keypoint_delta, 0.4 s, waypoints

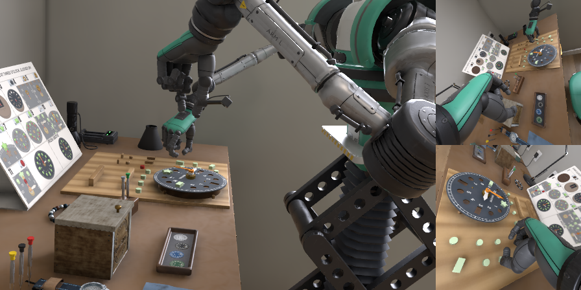R -73 386 1281, 0 100 0, -57 0 -82, 10, tips 18 29 106, 17 65 108, 6 43 74, -10 41 66, -22 39 59. L -35 144 780, 0 100 0, 59 0 -81, 17, tips 15 -24 124, 15 -69 126, 7 -43 74, -10 -40 66, -21 -39 60. Base. Camera 1206, 2 26 97, 100 -10 0

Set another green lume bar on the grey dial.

R499522530491501507503501491t500500500i501500500m500500501r500500499l500500499 L500500500502500496497500503i500500500m500500500r500500499l500500500 B500500500
